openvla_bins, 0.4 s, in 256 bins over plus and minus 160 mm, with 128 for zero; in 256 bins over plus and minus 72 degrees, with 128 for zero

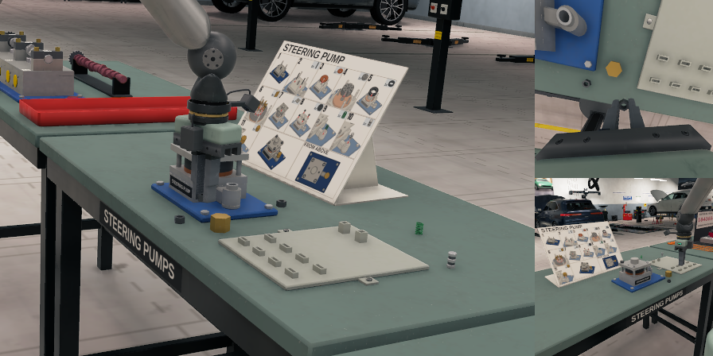R -103 25 1421, -7 97 25, 73 22 -64, 16. Base. Camera 460, 7 -96 -25

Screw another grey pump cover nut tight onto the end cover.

121 90 186 132 71 113 0 128 128 128
